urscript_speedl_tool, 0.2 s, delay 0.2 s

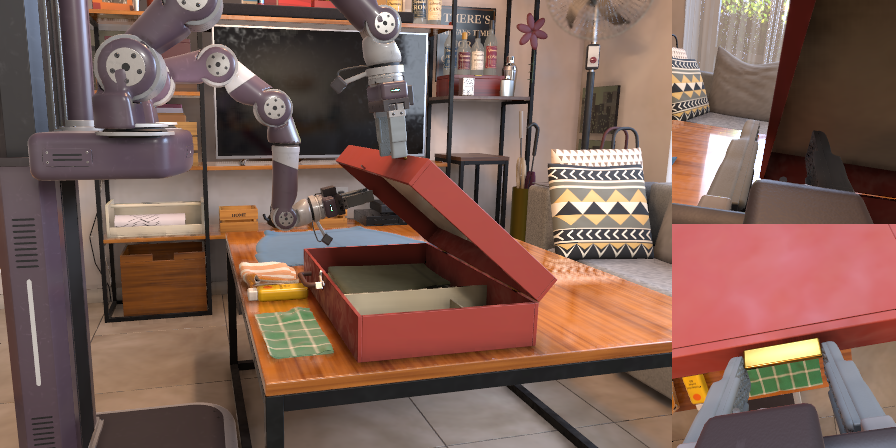R 106 56 1072, 12 99 2, 23 -1 -97, 60. L 80 196 1485, 95 -22 22, 23 0 -97, 40. Base. Camera 423, 0 18 98, 100 0 0

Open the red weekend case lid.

speedl(in_tool([0.000, 0.000, 0.000, 0.00, 0.00, 0.00]), a=5) # right
rq_move(119) # right
speedl(in_tool([0.001, 0.001, 0.025, 0.00, 0.00, 0.00]), a=5) # left
rq_move(147) # left
set_base([0.000, 0.000, 0.00])
